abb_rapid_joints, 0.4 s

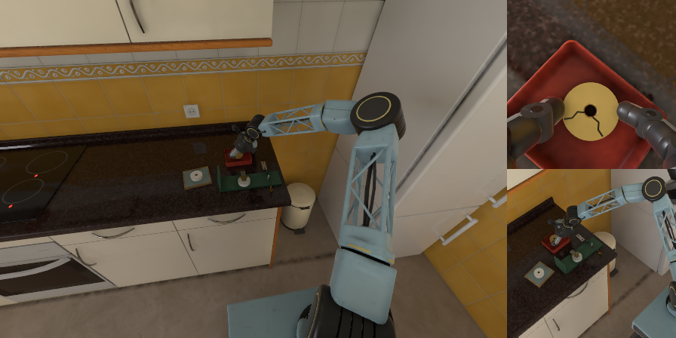R joints 35 62 61 94 107 -31 -74, 902 125 38, 46 29 -84, 61 -79 5, 51, tips 0 -39 176, 30 94 176, 0 35 178, -30 95 176. Torso joints 508. Camera 22 189 764, 71 -12 -70, -17 -99 0
MoveAbsJ [34.5,61.9,60.8,94.2,106.8,-30.8,-74.2], vmax, fine, tool0;
g_MoveTo 50.8;
Set_thumb [0.0,-39.0,175.8];
Set_index [30.3,94.1,176.2];
Set_middle [0.0,35.1,177.8];
Set_ring [-30.3,94.5,176.3];
Set_torso [508.4];

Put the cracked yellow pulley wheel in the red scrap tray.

MoveAbsJ [34.2,62.3,60.2,94.2,106.0,-30.2,-73.6], vmax, fine, tool0;
g_MoveTo 44.3;
Set_thumb [0.0,-37.9,175.3];
Set_index [30.3,94.1,176.1];
Set_middle [0.0,33.7,177.3];
Set_ring [-30.3,94.0,175.9];
